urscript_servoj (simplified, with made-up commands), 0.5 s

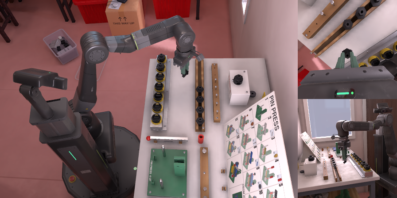R joints 79 32 53 0 94 57, 102 -556 103, 0 -1 -100, -69 72 0, 16. Torso joints 177. Base. Camera -758 -384 1155, 57 1 -82, -13 -99 -11
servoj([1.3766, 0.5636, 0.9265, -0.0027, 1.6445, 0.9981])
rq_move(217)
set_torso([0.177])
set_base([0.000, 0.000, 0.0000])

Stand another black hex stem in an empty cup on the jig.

servoj([1.2976, 0.3615, 1.1571, -0.0044, 1.6201, 1.7935])
rq_move(255)
set_base([0.000, 0.000, -0.0004])
